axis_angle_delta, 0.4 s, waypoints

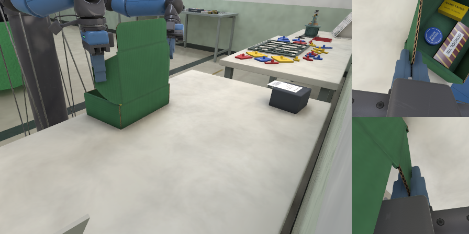R 554 -207 180, 5 0 -100, 89 -46 4, 7. L 553 136 178, 33 -60 -73, -90 -44 -4, 6. Base. Camera 1081 -649 408, -47 75 -47, 84 54 4

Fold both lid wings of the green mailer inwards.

right position: -3.0 2.3 -0.7; rotation: 0.09 -0.16 -0.98 34.2; gripper: 0.0
left position: -3.6 -2.8 -0.9; rotation: -0.09 -0.14 0.99 34.5; gripper: 0.0
base: 0.0 0.0 0.0
